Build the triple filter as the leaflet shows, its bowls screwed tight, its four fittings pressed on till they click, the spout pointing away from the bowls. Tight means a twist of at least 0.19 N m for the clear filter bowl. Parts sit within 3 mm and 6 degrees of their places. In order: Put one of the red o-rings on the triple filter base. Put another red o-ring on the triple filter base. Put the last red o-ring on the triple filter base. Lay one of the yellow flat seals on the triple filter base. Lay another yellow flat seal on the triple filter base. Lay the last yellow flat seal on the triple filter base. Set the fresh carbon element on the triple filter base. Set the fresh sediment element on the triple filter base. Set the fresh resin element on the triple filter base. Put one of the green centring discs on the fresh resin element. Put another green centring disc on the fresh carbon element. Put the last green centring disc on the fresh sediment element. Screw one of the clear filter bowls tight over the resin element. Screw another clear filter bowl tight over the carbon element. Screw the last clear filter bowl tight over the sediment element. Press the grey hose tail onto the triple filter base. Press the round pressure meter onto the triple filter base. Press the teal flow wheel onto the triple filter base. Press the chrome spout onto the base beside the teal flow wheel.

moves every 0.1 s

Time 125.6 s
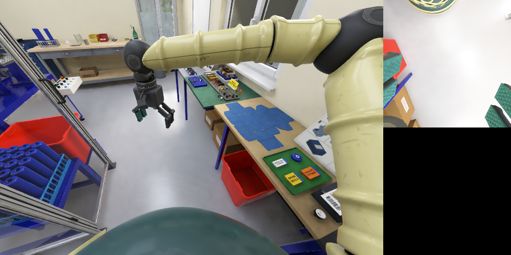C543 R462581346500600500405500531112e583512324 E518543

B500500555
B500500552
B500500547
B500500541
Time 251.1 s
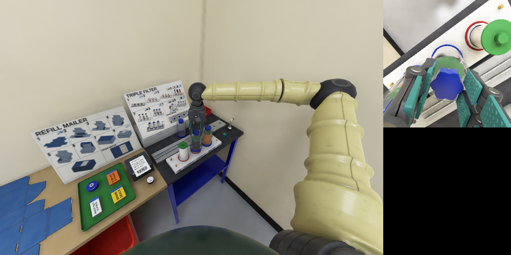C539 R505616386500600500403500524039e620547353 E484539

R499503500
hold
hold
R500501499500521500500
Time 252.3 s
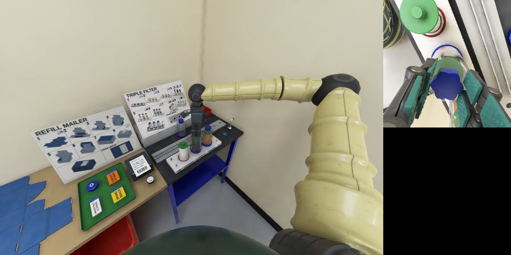C539 R504617387500600500514500599039e619542352 E484539

R501501499500550499500e500495499
R501501499500550500500
R501501499499550500500
R501501498499551500500
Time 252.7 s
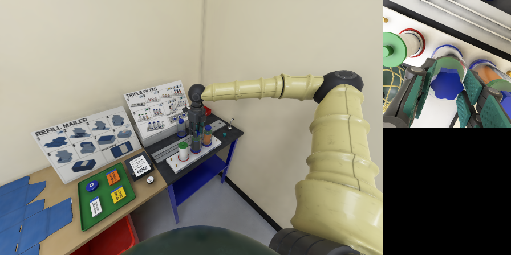C539 R505617387500600500578500563039e618539352 E484539

R501501498499551500500e498494499
R500501498499550500500
R500501498499550500500
R500501498499551500500e499494498
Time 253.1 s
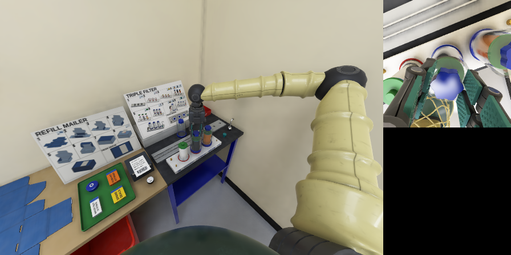C539 R504617387500600501600500490039e617536351 E484539

R500501498499550500500
R500501498499550500500
R500501498499551500500e500493498
R500501498499547501500
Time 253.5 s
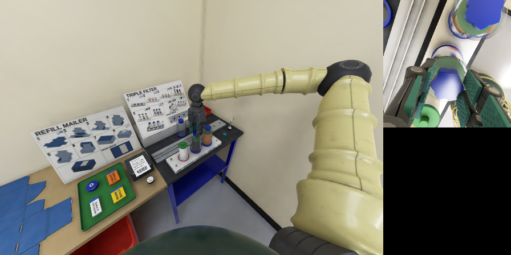C539 R505617387500600500565500424039e616532350 E484539

R500501498499534501500
R500501498500520500515
R500501498500509500513
hold
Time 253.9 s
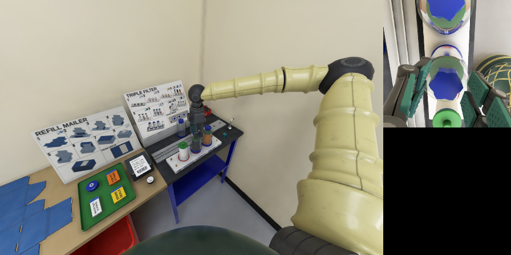C539 R505617386500600500535500406053e616530350 E484539

hold
R499499500500497500500
R499500500500479500500
R499500500500460500500e504509502
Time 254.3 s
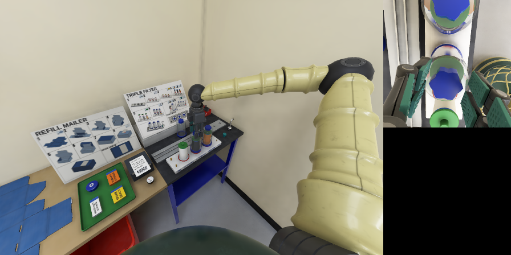C539 R505617386500600500547500412052e616531350 E484539

R500500500500452500500
R500500500500451500500
R500500500500451500500e503510502
R499499500500451500500
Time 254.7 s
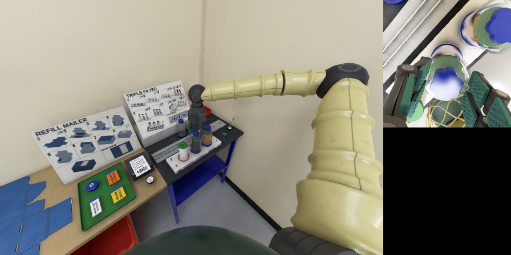C539 R505618387500600500595500468052e617535351 E484539

R500500500500451500500
R500500499500450500500
R500500499500450500500e502510502
R499499500500451500500
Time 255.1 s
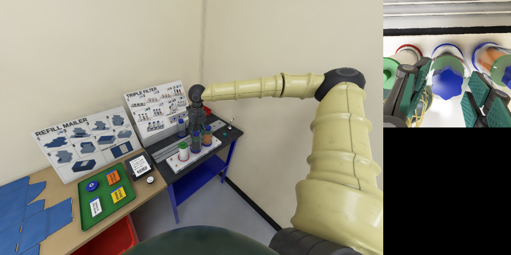C539 R505617386500600500594500534052e618539352 E484539

R499500500500451500500
R500500500500450500500
R500500499500451500500e503508501
R499499499500451500500
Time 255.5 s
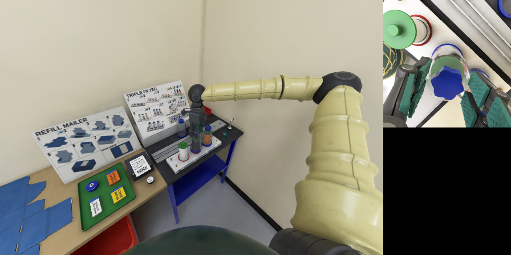C539 R505617387500600500536500593052e619542352 E484539

R500500500500451500500
R500500500500450500500e502508501
R500500500500450500500
R499500500500450500500
